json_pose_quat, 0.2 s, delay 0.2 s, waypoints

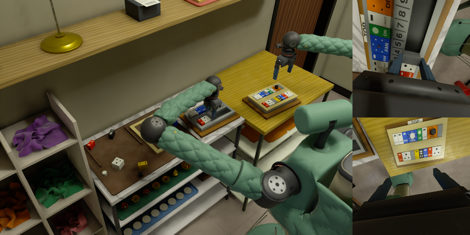R 539 -348 1105, 0 0 -100, 0 -100 0, 110. L 671 51 920, 0 0 -100, -100 0 0, 44. Base. Camera -345 1019 2130, 61 -43 -67, -58 -81 0
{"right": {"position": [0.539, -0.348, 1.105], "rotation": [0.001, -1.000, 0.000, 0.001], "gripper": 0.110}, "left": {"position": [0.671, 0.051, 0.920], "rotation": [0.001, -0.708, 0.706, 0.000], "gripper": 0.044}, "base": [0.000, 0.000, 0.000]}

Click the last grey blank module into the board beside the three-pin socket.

{"right": {"rotation": [0.000, -1.000, 0.000, 0.001]}, "left": {"position": [0.671, 0.051, 0.890], "rotation": [0.000, -0.709, 0.705, 0.001], "gripper": 0.034}}
